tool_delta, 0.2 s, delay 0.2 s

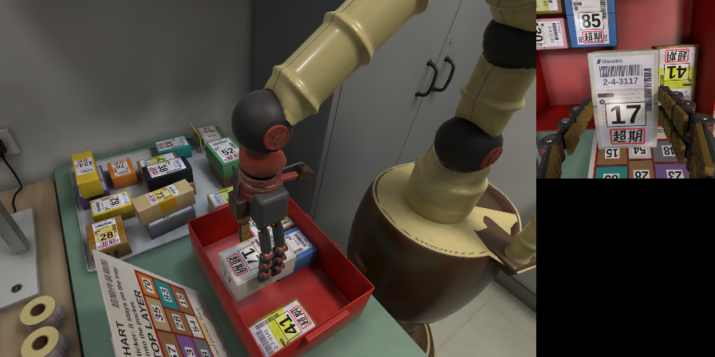R 2 486 359, 0 100 0, 53 0 -85, 80. Base. Camera 672, 3 65 76, 100 -5 0

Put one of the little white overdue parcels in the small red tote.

R501501553500500500494 B500500500
